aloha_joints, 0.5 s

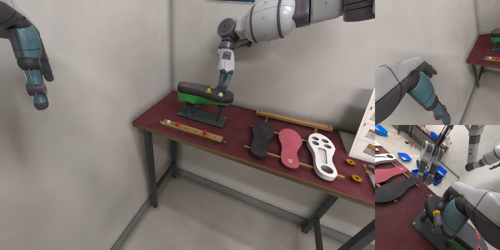R joints 95 49 -104 72 127 -87 -120, 660 -346 159, 1 2 -100, -72 69 1, 7, tips 24 39 133, 26 78 135, 8 54 92. L joints 34 31 -3 136 32 -115 26, 538 270 335, 0 0 -100, -100 0 0, 119, tips 21 13 152, 30 -130 154, 6 -130 154. Torso joints 553. Base. Camera 86 195 497, 69 -43 -58, -50 -86 4
[0.592, 0.533, -0.048, 2.376, 0.560, -2.011, 0.451, 1.00, 0.021, 0.013, 0.152, 0.030, -0.130, 0.154, 0.006, -0.130, 0.154, 1.653, 0.849, -1.821, 1.254, 2.211, -1.522, -2.097, 0.06, 0.024, 0.039, 0.133, 0.026, 0.078, 0.135, 0.008, 0.054, 0.092, 0.553, 0.000, 0.000, 0.000]

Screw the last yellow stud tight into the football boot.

[0.591, 0.532, -0.050, 2.375, 0.560, -2.010, 0.451, 1.00, 0.021, 0.013, 0.152, 0.030, -0.130, 0.154, 0.006, -0.130, 0.154, 1.719, 0.706, -1.940, 1.293, 1.875, -1.803, -2.799, 0.06, 0.024, 0.039, 0.133, 0.026, 0.078, 0.135, 0.008, 0.055, 0.092, 0.554, 0.000, 0.000, 0.000]
